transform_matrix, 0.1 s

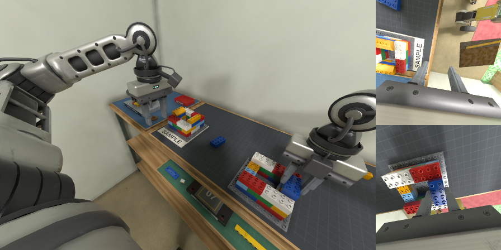R 403 -87 96, -8 2 -100, -18 -98 -1, 30. L 344 320 184, 0 0 -100, -98 18 0, 48. Base. Camera 113 48 405, 67 44 -59, 55 -84 0
right matrix: 0.979 -0.184 -0.081 0.403 -0.183 -0.983 0.022 -0.087 -0.084 -0.006 -0.996 0.096; gripper: 0.030
left matrix: -0.184 -0.983 0.001 0.344 -0.983 0.184 0.000 0.320 0.000 -0.001 -1.000 0.184; gripper: 0.048
base: 0.000 0.000 0.000

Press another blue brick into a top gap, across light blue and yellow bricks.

right matrix: 0.983 -0.185 -0.001 0.402 -0.185 -0.983 0.009 -0.086 -0.003 -0.009 -1.000 0.088; gripper: 0.000
left matrix: -0.184 -0.983 0.001 0.344 -0.983 0.184 0.000 0.320 0.000 -0.001 -1.000 0.185
